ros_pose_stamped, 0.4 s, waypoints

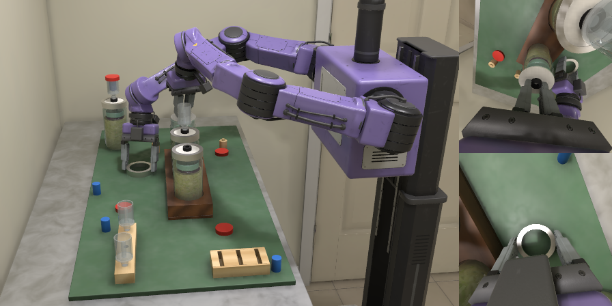R 621 -181 30, 8 30 -95, 96 -27 0, 74. L 493 -191 190, 10 -29 -95, 95 33 0, 20. Base. Camera 584 1337 735, -13 -91 -40, -99 14 1
right_pose: {position: {x: 0.6209, y: -0.1812, z: 0.0304}, orientation: {x: -0.787, y: -0.596, z: -0.125, w: 0.094}}
right_gripper: {position: 0.0740}
left_pose: {position: {x: 0.4930, y: -0.1913, z: 0.1903}, orientation: {x: 0.573, y: 0.805, z: -0.091, w: 0.126}}
left_gripper: {position: 0.0197}
base: {forward: 0.0000, left: 0.0000, turn_left: 0.000}

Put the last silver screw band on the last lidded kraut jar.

right_pose: {position: {x: 0.6211, y: -0.1813, z: 0.0295}, orientation: {x: -0.788, y: -0.596, z: -0.125, w: 0.094}}
right_gripper: {position: 0.0639}
left_pose: {position: {x: 0.4932, y: -0.1914, z: 0.1879}, orientation: {x: 0.573, y: 0.805, z: -0.092, w: 0.126}}
left_gripper: {position: 0.0337}
base: {forward: 0.0001, left: 0.0000, turn_left: 0.000}
